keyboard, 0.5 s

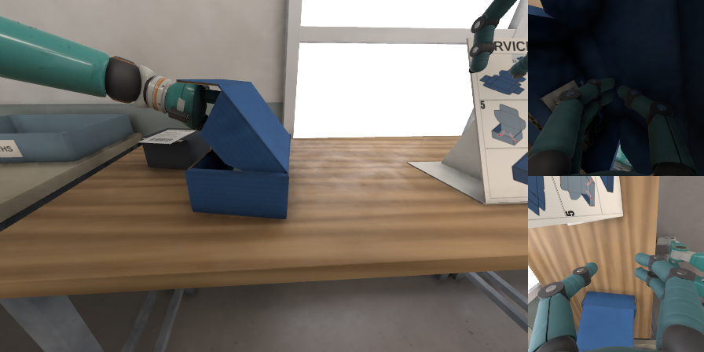R 315 -20 302, 1 100 8, -4 8 -100, 53, tips 0 -35 146, 12 34 147, -12 34 147. L -30 81 383, 94 33 -5, 28 -85 -44, 4, tips 0 11 146, 12 -10 147, -12 -10 147. Base. Head -1 26. Camera 198, 0 44 90, 100 0 0

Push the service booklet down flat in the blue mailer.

R> x1 L> d28 f36 w6 i11 e1 j10 x1
